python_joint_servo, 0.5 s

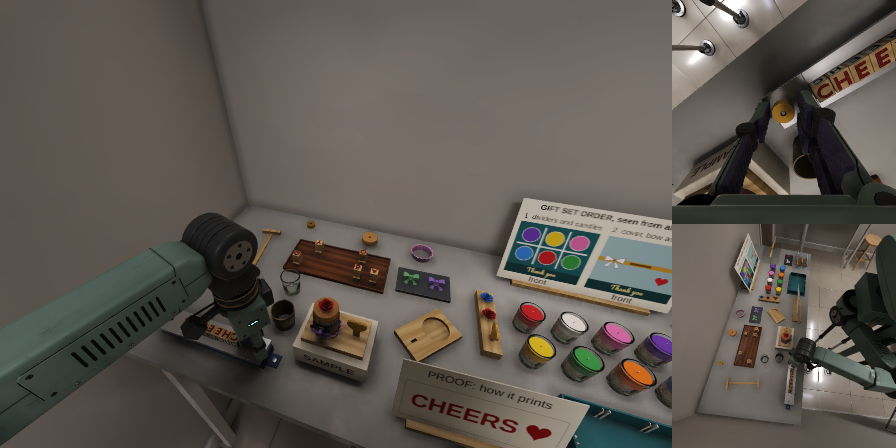R joints -120 102 80 135 75 89 -163, 436 253 50, 0 0 -100, 54 84 0, 30. Torso joints 617. Base. Camera 237 28 538, 74 26 -62, 33 -94 0
arm.servo_j([-2.094, 1.773, 1.391, 2.362, 1.302, 1.551, -2.850])
arm.gripper.move(0.030)
torso.move(0.617)
base.move(0.000, 0.000, 0.000)

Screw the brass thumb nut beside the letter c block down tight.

arm.gripper.move(0.000)
